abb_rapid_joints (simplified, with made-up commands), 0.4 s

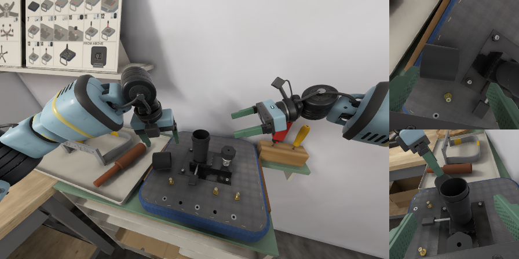R joints 132 55 -107 99 -23 43 -66, 538 -135 260, 15 90 -41, 99 -16 0, 100. L joints 111 29 -69 100 -100 101 73, 530 110 194, 23 -8 -97, 7 -99 10, 89. Torso joints 437. Base. Head 0 35. Camera 186 0 485, 82 0 -57, 0 -100 0
T_ROB_R: MoveAbsJ [132.4,54.9,-106.8,99.2,-23.3,42.7,-65.6], v10, fine, tool0;
T_ROB_R: g_MoveTo 100.0;
T_ROB_L: MoveAbsJ [111.1,29.2,-69.2,100.3,-99.8,100.8,72.6], v10, fine, tool0;
T_ROB_L: g_MoveTo 89.0;
Set_torso [436.5];
Set_base [0.0,0.0,0.0];
Set_head [0.0,35.0];

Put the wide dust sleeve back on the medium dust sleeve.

T_ROB_R: MoveAbsJ [132.2,54.9,-106.8,99.2,-23.3,42.7,-65.8], v10, fine, tool0;
T_ROB_L: MoveAbsJ [114.7,29.4,-74.9,91.3,-88.0,100.8,95.0], v100, fine, tool0;
T_ROB_L: g_MoveTo 92.0;
Set_torso [437.4];
Set_base [0.0,0.2,0.0];
